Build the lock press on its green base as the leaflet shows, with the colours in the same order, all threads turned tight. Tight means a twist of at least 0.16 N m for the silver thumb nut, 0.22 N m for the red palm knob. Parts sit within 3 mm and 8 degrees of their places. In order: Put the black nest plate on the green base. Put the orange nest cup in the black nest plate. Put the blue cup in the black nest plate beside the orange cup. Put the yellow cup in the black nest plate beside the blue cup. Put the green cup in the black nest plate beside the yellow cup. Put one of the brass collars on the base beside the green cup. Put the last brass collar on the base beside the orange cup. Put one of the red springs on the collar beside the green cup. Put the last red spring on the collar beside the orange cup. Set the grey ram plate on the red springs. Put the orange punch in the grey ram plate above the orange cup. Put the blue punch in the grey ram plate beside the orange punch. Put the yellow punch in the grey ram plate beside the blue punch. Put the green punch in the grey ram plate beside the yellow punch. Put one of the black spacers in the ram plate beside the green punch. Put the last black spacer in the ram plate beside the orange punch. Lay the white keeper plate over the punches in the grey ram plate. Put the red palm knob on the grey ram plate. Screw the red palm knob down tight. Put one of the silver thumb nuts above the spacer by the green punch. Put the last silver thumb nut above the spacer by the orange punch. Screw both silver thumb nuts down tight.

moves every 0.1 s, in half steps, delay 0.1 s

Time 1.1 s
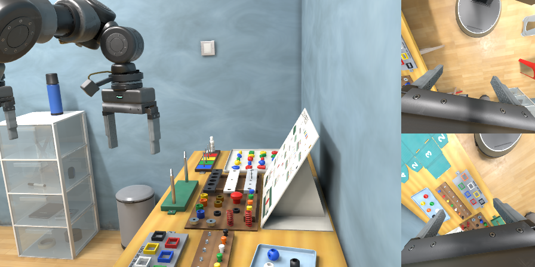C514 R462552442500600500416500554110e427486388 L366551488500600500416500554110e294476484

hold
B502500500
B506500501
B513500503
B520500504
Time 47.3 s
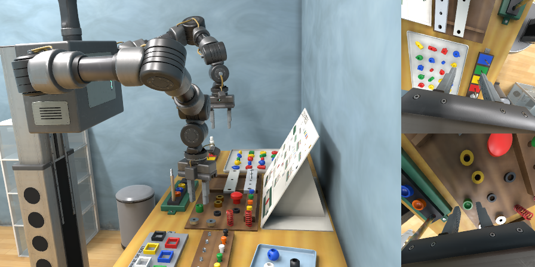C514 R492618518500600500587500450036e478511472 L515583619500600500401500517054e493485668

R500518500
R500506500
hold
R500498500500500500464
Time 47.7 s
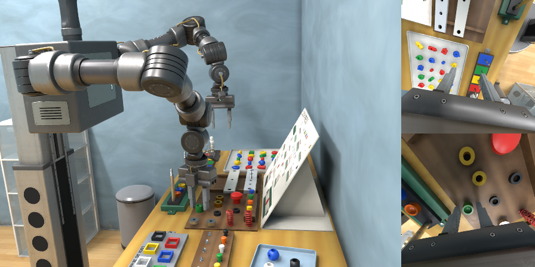C514 R493622518501600500587500450036e478514473 L515583619500600500401500517054e493485668

hold
R500500500
hold
hold
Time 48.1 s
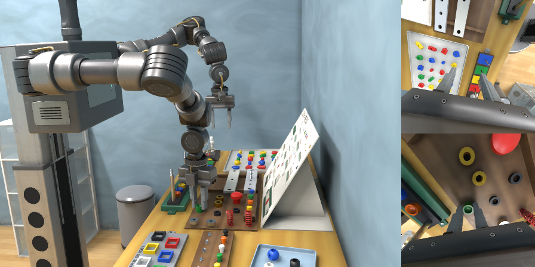C514 R493622518500600500587500450023e478514473 L515583619500600500401500517054e493485668

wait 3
R500488500
R500474500
R500454500
R498442506
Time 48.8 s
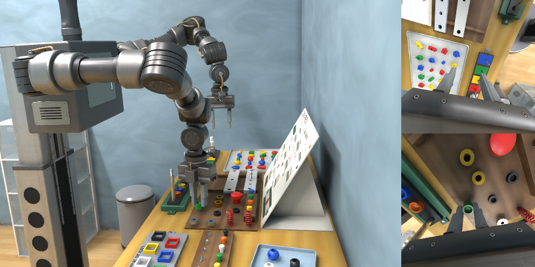C514 R493619518501600500587500450023e478512473 L515583619500600500401500517054e493485668

R491446523
R485462545500500502500
R478482573
R472496593e521500583
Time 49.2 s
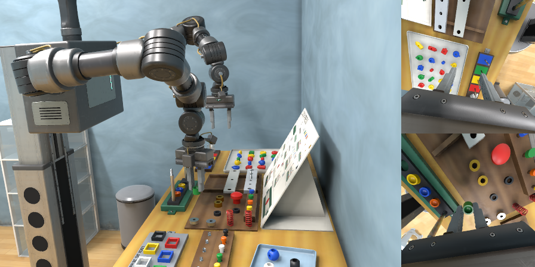C514 R491609525500600500587500450023e478505475 L515583618500600500401500517054e493485668

R468504604
R468506604
R468508604
R470508600
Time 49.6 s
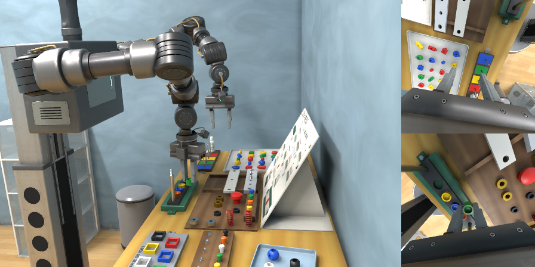C514 R484610546500600500587500450023e483506493 L515583619500600500401500517054e493485668

R473510587
R478514569
R487518543
R493520522
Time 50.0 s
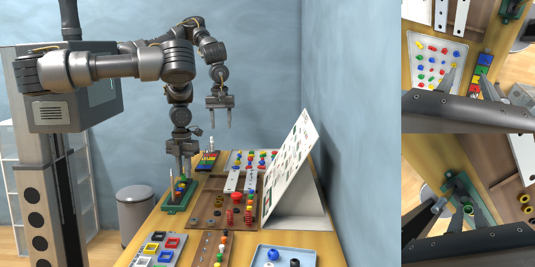C514 R479612563500600500587500450023e483510510 L515583619500600500401500517054e493485668

R498514506
hold
hold
hold
R502508498
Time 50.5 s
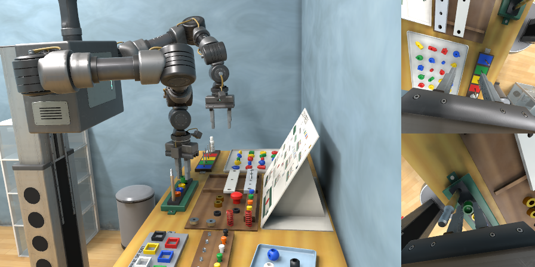C514 R479615565500600500587500450023e483513513 L515583619500600500401500517054e493485668

R502516498
R502520498
R500518500
hold
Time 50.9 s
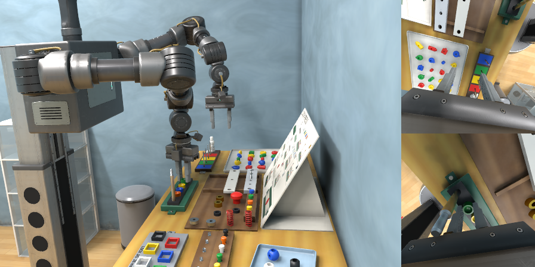C514 R479617564500600500587500450023e483515513 L515583619500600500401500517054e493485668

hold
R500500500
hold
R500500498500498500510
hold
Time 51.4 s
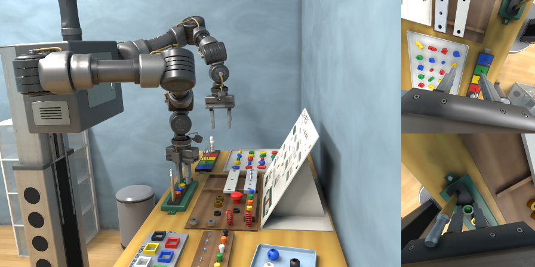C514 R479619565500600500587500450023e483516514 L515583619500600500401500517054e493485668

hold
hold
R500498500
R500488500
R500476500
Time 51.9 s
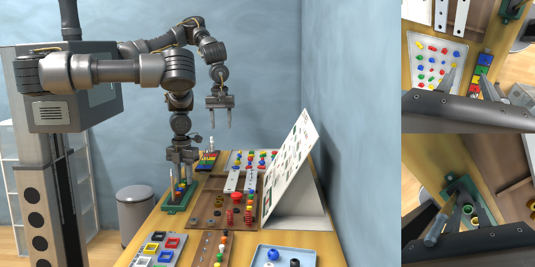C514 R479619564500600500587500451033e483516514 L515583619500600500401500517054e493485668

R504466496502500498500
R513462489506500496500
R528474474512500493500
R547494459519502489503e501494416
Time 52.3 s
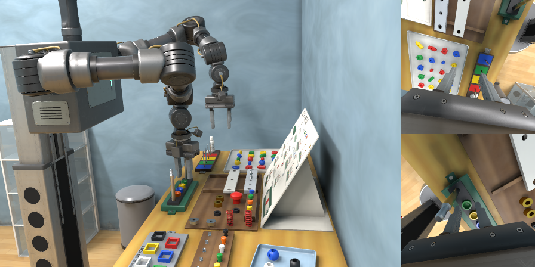C514 R480612564501600502587500451033e483511510 L515583619500600500401500517054e493485668

R561510444527502486500e495508381
R572516434531500484500e486524359
R576518428533500482500
R576518430533500482500
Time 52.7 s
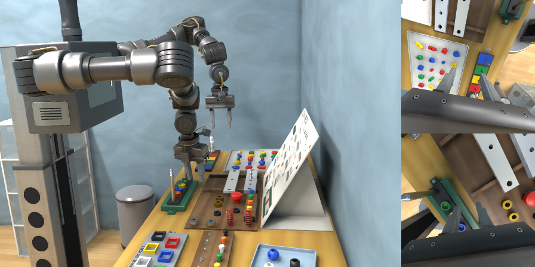C514 R492613553511598519587500450036e482512488 L515583619500600500401500517054e493485668

R570516438531500484500
R557512449525500485503
R542510462519500489500
R525506477510500493500
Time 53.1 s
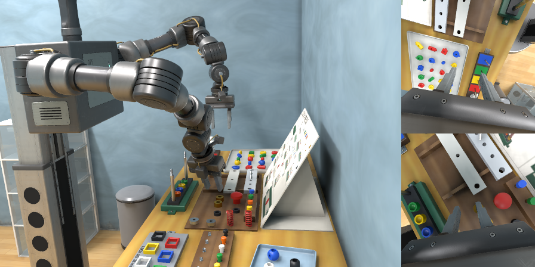C514 R506616540522590539587501451036e474521463 L515583618500600500401500517054e493485668

R513502491506500496500
hold
hold
hold
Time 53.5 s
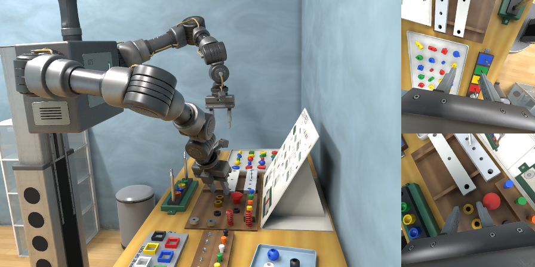C514 R510617537525586544587500451039e471524458 L515583619500600500401500517054e493485668

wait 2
R498512500
R498524502
R498532502498502500500
R498528502
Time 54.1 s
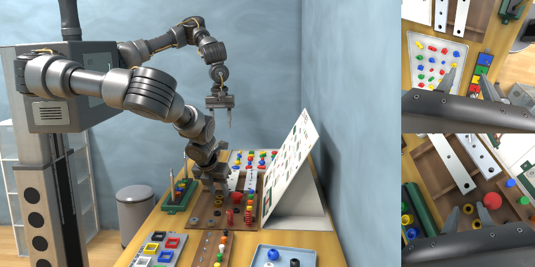C514 R510620537525586544587500451039e471526458 L515583619500600500401500517054e493485668

R498516500
R498506500
hold
hold
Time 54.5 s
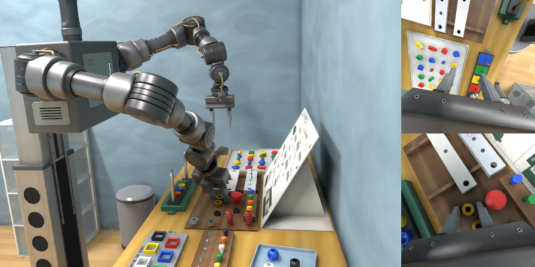C514 R509623537525587543587500450039e471528459 L515583619500600500401500517054e493485668

R500500500500500500461
hold
hold
hold
hold
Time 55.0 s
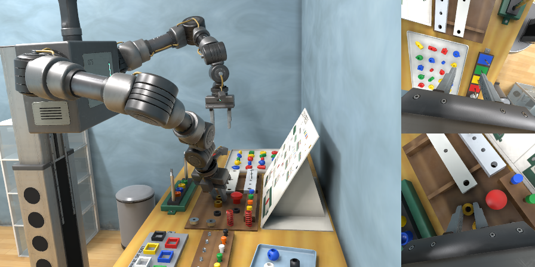C514 R509624537525587543587500450024e471528459 L515583619500600500401500517054e493485668

hold
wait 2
R500486500
R500474500
R493462510500496500500e504468498
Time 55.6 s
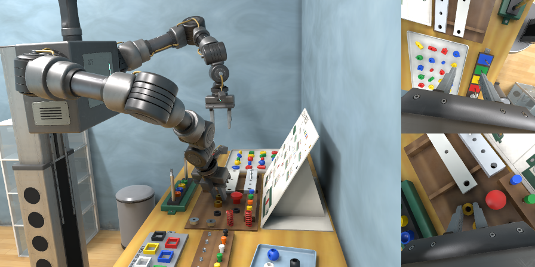C514 R509622537525587543587500450023e471528459 L515583619500600500401500517054e493485668

R481456523500494500500e508462504
R465448544500488500500
R454444561500484500500
R446438573500480500500
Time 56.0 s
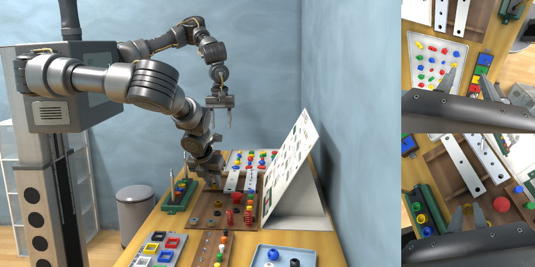C514 R504612543523587545589500455023e473521460 L515583619500600500401500517054e493485668

R443436577500480500500
R443436575500480500500
R443436575500480500500
R444438571500480502500e518452561
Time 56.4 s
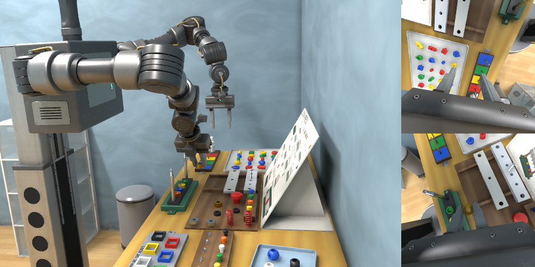C514 R493599559516587547595499468023e477512469 L515583619500600500401500517054e493485668

R446442571500482502500e515448559
R455454557500484500500e511462555
R465468546500488500500e508474541
R480488527502492500500e505492524
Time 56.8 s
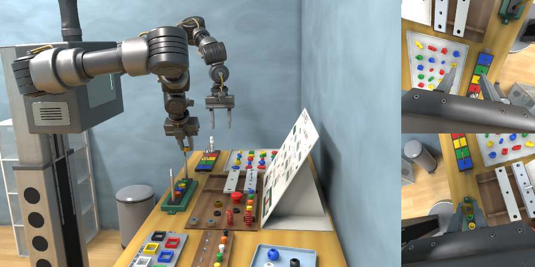C514 R483588573510587548598499480023e480503481 L515583619500600500401500517054e493485668

R489510511
R496512504
hold
hold
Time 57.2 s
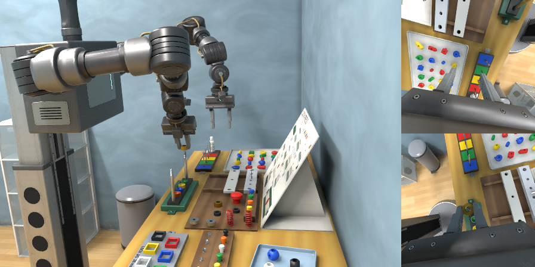C514 R481589575509587549598500483023e481503485 L515583618500600500401500517054e493485668

hold
R502506500
R502514500
R500522500
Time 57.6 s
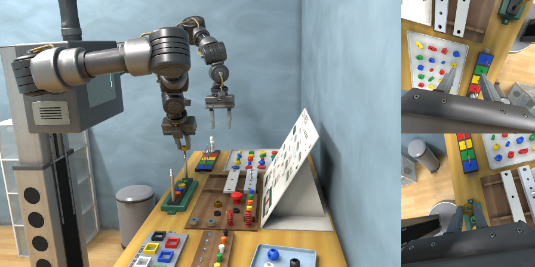C514 R481590575509587549598500483023e481503485 L515583619500600500401500517054e493485668

R500530500
R500540500
R498552500
R500566500
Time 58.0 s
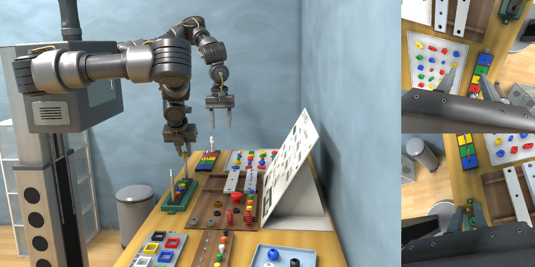C514 R481597576509587549598500483023e482509485 L515583619500600500401500517054e493485668

R500576500
R500576500e498560504
R500564500
R500546500
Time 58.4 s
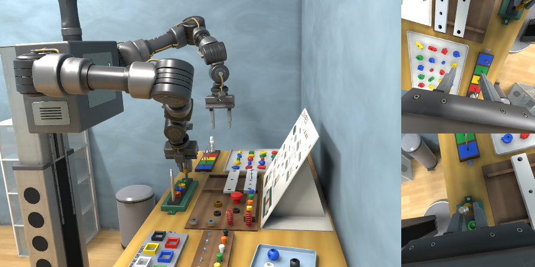C514 R481612576509587549599500483023e481522486 L515583619500600500401500517054e493485668

R498526500
R500510500
hold
hold
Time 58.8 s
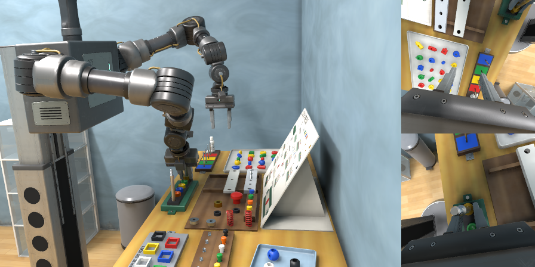C514 R481618576509587549599500483023e481527487 L515583619500600500401500517054e493485668

hold
R500500500500500500512
hold
hold
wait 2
